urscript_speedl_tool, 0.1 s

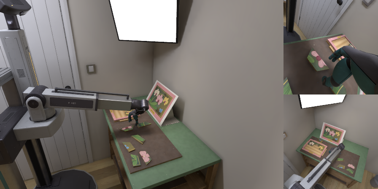R -70 793 1157, -1 100 0, -68 -1 73, 60, tips 15 10 122, 24 85 123, 7 85 123, -8 31 79, -18 32 70. Base. Camera 868, 0 42 91, 100 0 0

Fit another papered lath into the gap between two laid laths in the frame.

speedl(in_tool([0.063, -0.248, -0.001, -0.02, 0.00, 1.50]), a=5)
rq_move(91)
set_thumb([0.000, 0.000, 0.000])
set_index([0.000, 0.000, 0.000])
set_middle([0.000, 0.000, 0.000])
set_ring([0.000, 0.000, 0.000])
set_little([0.000, 0.000, 0.000])
set_base([0.000, 0.000, 0.00])
